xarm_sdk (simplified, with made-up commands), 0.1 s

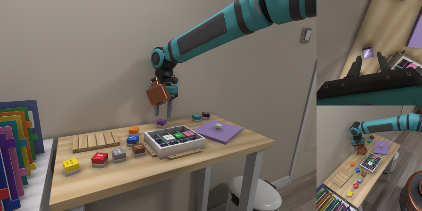R 816 85 60, 0 1 -100, -84 -54 0, 45. Camera 234 505 294, 80 -54 -27, -56 -83 1
arm.set_servo_cartesian([816.1, 84.7, 60.4, -180.0, 0.4, -57.4])
arm.set_gripper_position(345)

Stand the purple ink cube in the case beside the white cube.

arm.set_servo_cartesian([816.7, 85.1, 52.2, -179.8, -0.2, -57.3])
